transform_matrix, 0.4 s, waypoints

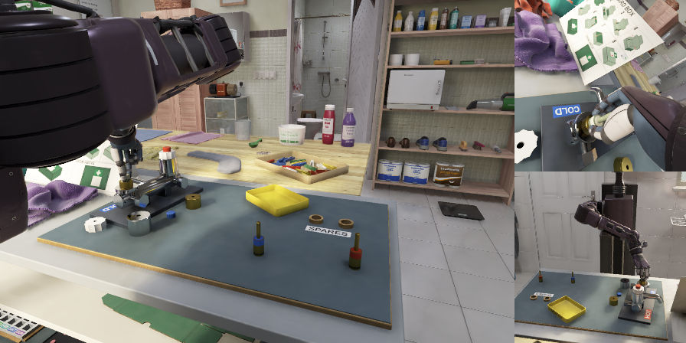R 513 132 914, 0 0 -100, 86 50 0, 13, tips 13 26 104, 20 52 105, 5 53 105, -8 34 53, -18 33 48. Base. Camera -114 -383 1155, 92 26 -30, 27 -96 -1
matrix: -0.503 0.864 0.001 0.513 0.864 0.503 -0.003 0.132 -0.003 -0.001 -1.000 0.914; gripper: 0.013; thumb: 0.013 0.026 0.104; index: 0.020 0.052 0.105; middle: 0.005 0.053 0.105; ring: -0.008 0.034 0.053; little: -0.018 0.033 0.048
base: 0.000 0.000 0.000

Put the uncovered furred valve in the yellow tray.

matrix: -0.504 0.864 0.001 0.514 0.864 0.504 -0.002 0.132 -0.003 0.000 -1.000 0.929; gripper: 0.000; thumb: 0.015 0.045 0.096; index: 0.018 0.041 0.102; middle: 0.005 0.042 0.100; ring: -0.008 0.034 0.050; little: -0.017 0.033 0.045
